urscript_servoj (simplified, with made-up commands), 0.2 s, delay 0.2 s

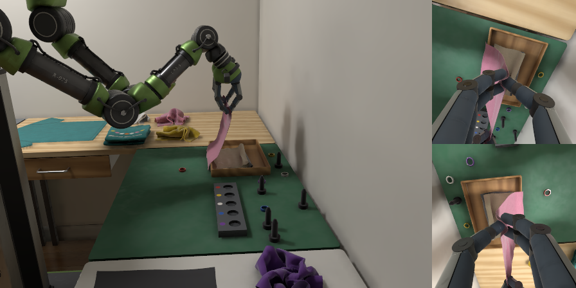R joints -26 45 83 -17 -91 -160, 679 41 218, 0 0 -100, -100 0 0, 0, tips 0 -7 146, 12 4 147, -12 4 148. L joints -4 38 98 -8 -96 -171, 680 193 219, 0 0 -100, 99 16 0, 0, tips 0 6 146, 12 -5 148, -12 -5 147. Torso joints 554. Base. Camera 589 -1149 509, 4 94 -33, 100 -5 -2
right: servoj([-0.4624, 0.7932, 1.4480, -0.2920, -1.5937, -2.7852])
right: rq_move(255)
right: set_thumb([0.000, -0.007, 0.146])
right: set_index([0.012, 0.004, 0.147])
right: set_middle([-0.012, 0.004, 0.148])
left: servoj([-0.0734, 0.6661, 1.7043, -0.1455, -1.6816, -2.9780])
left: rq_move(255)
left: set_thumb([0.000, 0.006, 0.146])
left: set_index([0.012, -0.005, 0.148])
left: set_middle([-0.012, -0.005, 0.147])
set_torso([0.554])
set_base([0.000, 0.000, 0.0000])

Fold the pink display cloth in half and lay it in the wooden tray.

right: servoj([-0.4410, 0.8390, 1.3224, -0.2819, -1.5091, -2.7780])
right: set_thumb([0.000, 0.008, 0.139])
right: set_index([0.012, -0.009, 0.142])
right: set_middle([-0.012, -0.009, 0.142])
left: servoj([-0.0699, 0.7081, 1.5849, -0.1458, -1.6010, -2.9677])
left: set_thumb([0.000, -0.009, 0.139])
left: set_index([0.012, 0.009, 0.142])
left: set_middle([-0.012, 0.006, 0.142])
set_base([0.000, 0.000, 0.0002])
